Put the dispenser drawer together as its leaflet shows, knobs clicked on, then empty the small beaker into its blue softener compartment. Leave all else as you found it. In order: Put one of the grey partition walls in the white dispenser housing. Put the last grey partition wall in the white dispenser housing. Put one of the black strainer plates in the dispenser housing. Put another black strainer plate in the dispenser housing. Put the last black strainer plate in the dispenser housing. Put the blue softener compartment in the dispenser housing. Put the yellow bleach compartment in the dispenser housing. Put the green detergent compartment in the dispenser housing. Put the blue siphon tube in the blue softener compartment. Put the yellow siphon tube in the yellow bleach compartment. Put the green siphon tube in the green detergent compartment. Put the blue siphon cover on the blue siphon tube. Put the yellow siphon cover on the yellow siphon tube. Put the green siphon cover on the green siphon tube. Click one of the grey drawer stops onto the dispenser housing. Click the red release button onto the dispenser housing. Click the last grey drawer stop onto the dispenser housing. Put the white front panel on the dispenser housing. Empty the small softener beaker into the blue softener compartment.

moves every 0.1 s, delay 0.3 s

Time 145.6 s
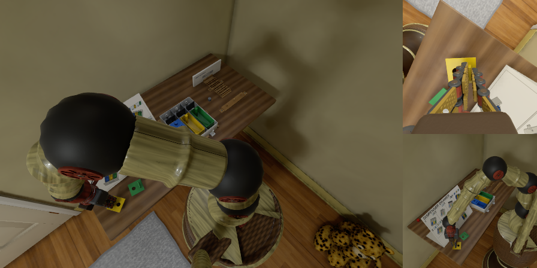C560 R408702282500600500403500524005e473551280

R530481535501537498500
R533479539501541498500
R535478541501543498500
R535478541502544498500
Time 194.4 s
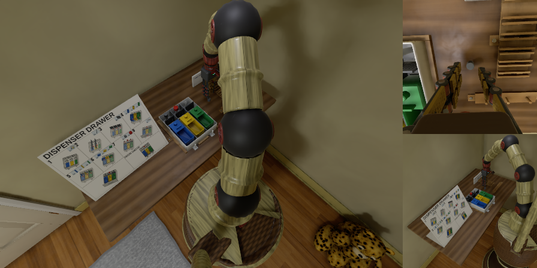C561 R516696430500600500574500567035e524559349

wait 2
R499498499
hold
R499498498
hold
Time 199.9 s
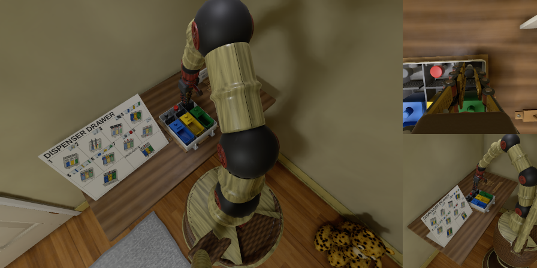C561 R484693414485597517574500567017e515550333

R498499502498500498500
R498499502495500495500
R498499501496500496500
R499499500
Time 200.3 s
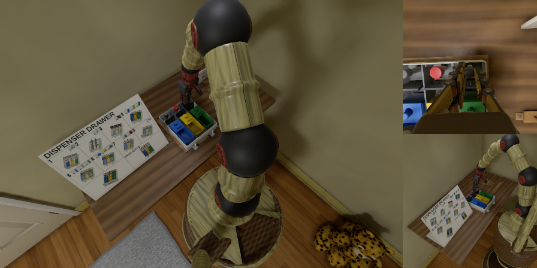C561 R484693415485598516574500567017e514550334

hold
hold
R499498501496500497500
R499499501492500493500
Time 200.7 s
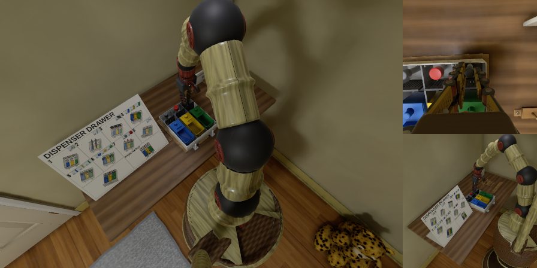C561 R483694414491599510574500567017e513552336

R498501501492500493500
R499503500495500495500
R500505499498500498500
R501509498
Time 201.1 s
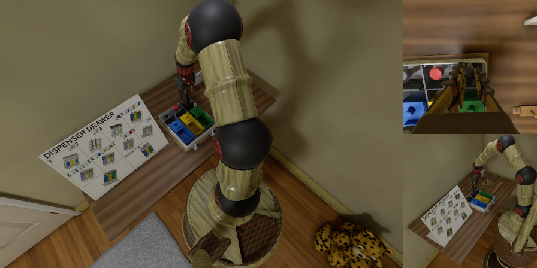C561 R483694415495600505574500567017e511553339

R501512498
R502515498
R502516498
hold
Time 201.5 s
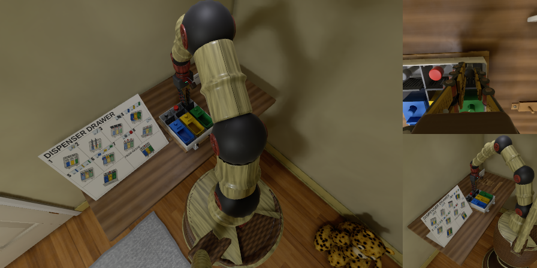C561 R483694416500600500574500567017e509555342

hold
R501510498
R501505498
R500499499
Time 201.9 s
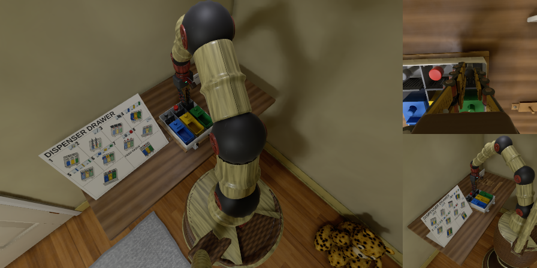C560 R482694417499600500574500567017e508556344

R500494499
hold
R500493499501500500500
hold
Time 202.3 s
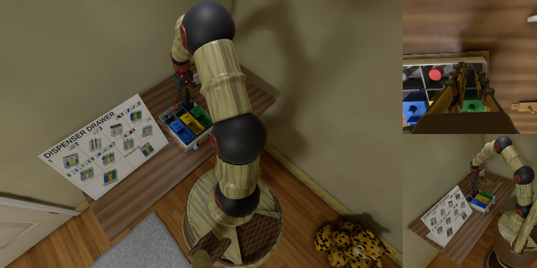C561 R483694416500600500574500567017e509556342

R500494500
hold
R500496500
R500496500500500500512
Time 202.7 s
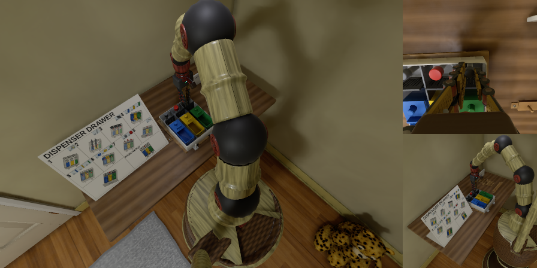C561 R483694415500600500574500567017e509555341

R500498500
R500499500
hold
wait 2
R500498498
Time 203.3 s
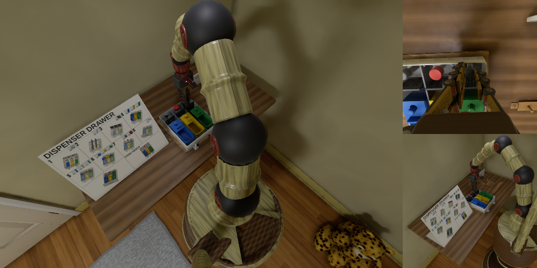C561 R483694415500600500574500567020e509555341

R500491498
R500483499500501500495
R503480505500505500500
R506483512500510500500
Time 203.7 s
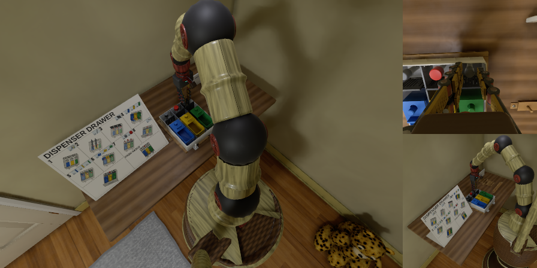C561 R483694415500600500574500567029e509555341

R511488523500518500500
R516492532500526500500
R521493543501534500500
R525491551501540500500
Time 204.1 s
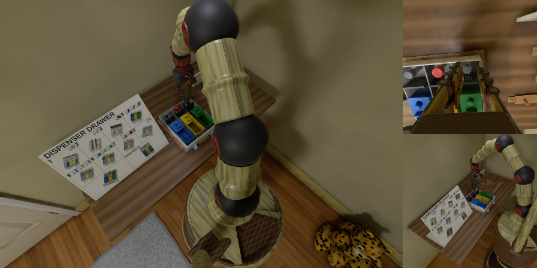C561 R484687418500600500579500561028e511553340

R527490554501544500500
R528490555501545499500
R527491555501544499500
R526491553501543499500
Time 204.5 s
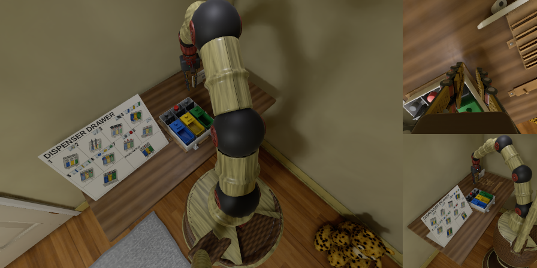C561 R492684436500600500598500518024e514559349

R522492545501538500500
R518492537501531500500
R513494525501522499500
R508495515501514499500
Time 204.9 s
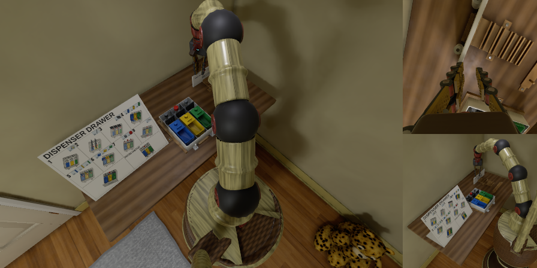C561 R504681459500600499589500455024e519571363

R503497506
R501497501501502500500
hold
hold
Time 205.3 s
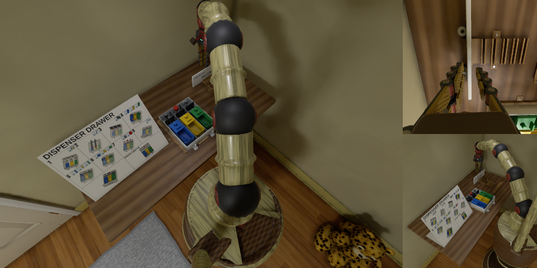C561 R510679471500600499568499427024e521581370

R502503501
R505509503
R507517504
R506521504
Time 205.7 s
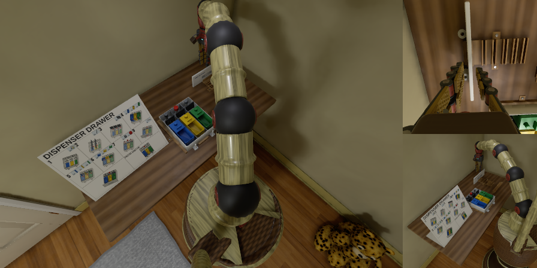C561 R510679472500600500567500425024e521581371

R504520501
R501513499501500500476
R500506498
R499502498
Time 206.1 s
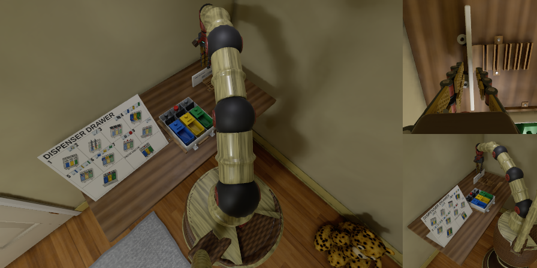C561 R512686474500600499567500425024e522587374

hold
hold
hold
hold
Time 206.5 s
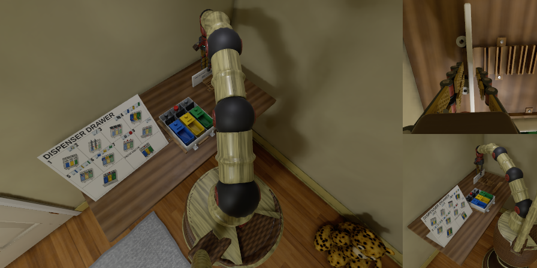C561 R513690475500600500567500425024e522588374

hold
hold
hold
hold
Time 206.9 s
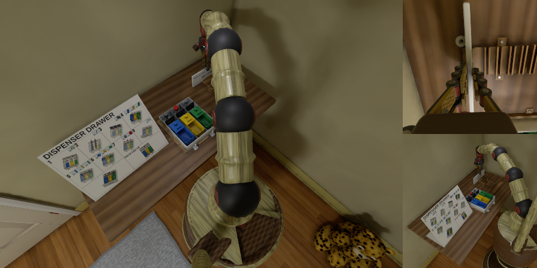C561 R513691475500600500567500426010e522588374

hold
R501497498
hold
hold
hold
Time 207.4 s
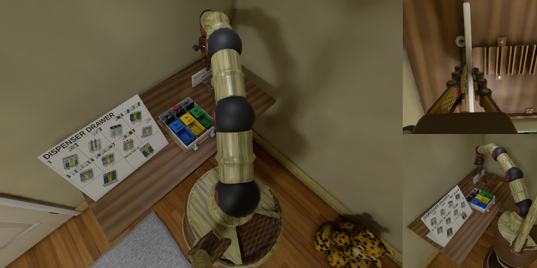C561 R513691474500600500567500425009e522588374

R500489498
R500481497
R500476492
R500476485
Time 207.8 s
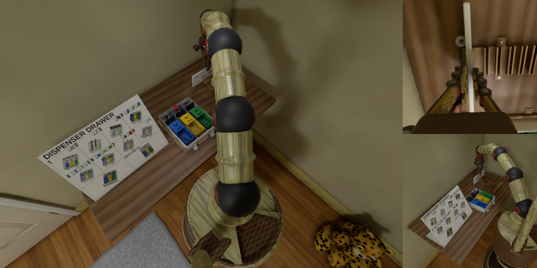C561 R513690474500600500567500426009e523588374

R501478474501500501500
R501480464
R502479452501500501500
R502476444501500501500
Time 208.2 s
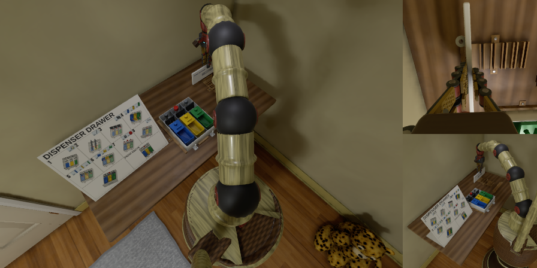C561 R513682470500600501567501426009e523582371

R503474438501500502500
R503475437501500502500
R503478437
R502482436500499501500
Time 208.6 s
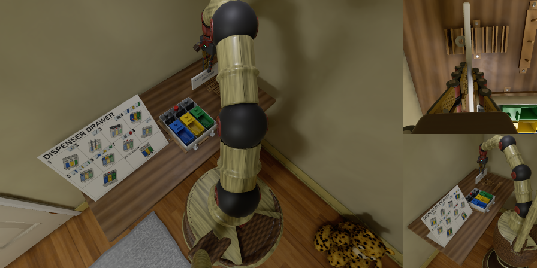C561 R514674450498600504567504426009e524562355

R502486435500499502500
R503490433501500502500
R503496433
R503501433501500501500
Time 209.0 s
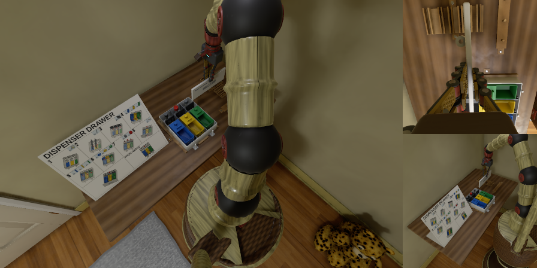C561 R515666424495600507567508426009e526545332

R502507435501500502500
R503511435500500502500
R503515436500500502500
R503517437501500502500
